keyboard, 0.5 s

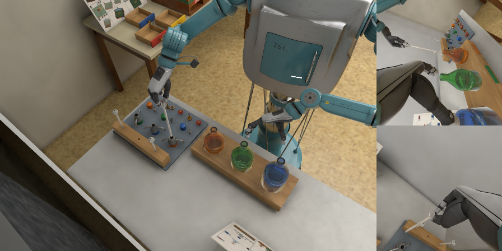R -162 752 639, -4 100 -4, -68 -5 -73, 1, tips 15 36 124, 16 58 125, 6 45 62. L 211 913 562, -23 86 -46, 96 12 -26, 96, tips 15 21 119, 21 -111 121, 4 -113 122. Base. Camera 1896, -7 82 57, 100 9 0

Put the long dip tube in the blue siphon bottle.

R> d107 r31 s42 q15 x1 L> d45 f23 s7 k15 e13 j3 thumb 0 -1 1 index 0 -1 0
